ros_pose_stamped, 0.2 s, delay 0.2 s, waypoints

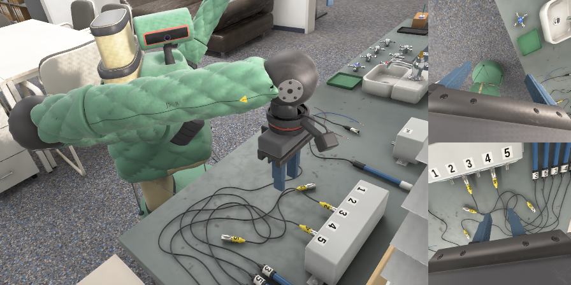R 304 -776 938, -1 1 -100, -75 -66 0, 34. L 640 -38 1075, 0 0 -100, 0 -100 0, 110. Camera 177 -1232 1367, 0 82 -58, 99 -9 -13
right_pose: {position: {x: 0.3038, y: -0.7761, z: 0.9379}, orientation: {x: -0.910, y: 0.414, z: 0.008, w: 0.003}}
right_gripper: {position: 0.0335}
left_pose: {position: {x: 0.6405, y: -0.0383, z: 1.0750}, orientation: {x: -1.000, y: 0.000, z: 0.001, w: 0.001}}
left_gripper: {position: 0.1100}

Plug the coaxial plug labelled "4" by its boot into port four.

finished: true
